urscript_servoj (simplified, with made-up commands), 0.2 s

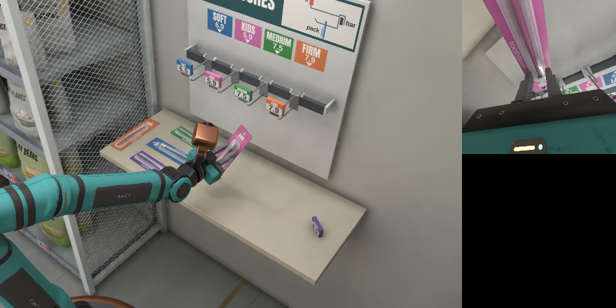R joints -8 -18 136 -8 -26 28, 638 99 188, 98 20 -5, -17 92 36, 25. Camera -11 -777 1111, 46 60 -65, 82 -58 4
servoj([-0.1472, -0.3186, 2.3815, -0.1341, -0.4475, 0.4821])
rq_move(197)

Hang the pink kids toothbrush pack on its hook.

servoj([-0.1969, -0.3198, 2.4203, -0.1338, -0.6690, 0.3574])
rq_move(205)
